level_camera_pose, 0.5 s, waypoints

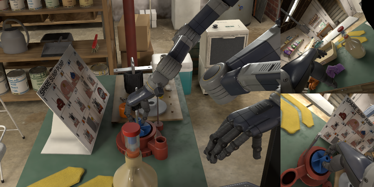R -39 687 962, 1 100 -2, -99 1 11, 17, tips 15 32 124, 24 64 125, 6 63 124, -10 43 56, -22 42 51. L 180 478 533, -24 96 -13, 95 26 17, 96, tips 15 12 123, 21 -106 124, 4 -106 125, -13 -107 122, -28 -104 102. Base. Camera 789, -2 51 86, 100 5 0
R490672491501600498401501511017t500500500i500500500m500500500r500500500l500500500 L545619383476596487595526517096t500500500i500500500m500500500r500500500l500500500 B500500500

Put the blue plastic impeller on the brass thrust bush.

R490675491501600498401501511002t501511497i499494498m500496498
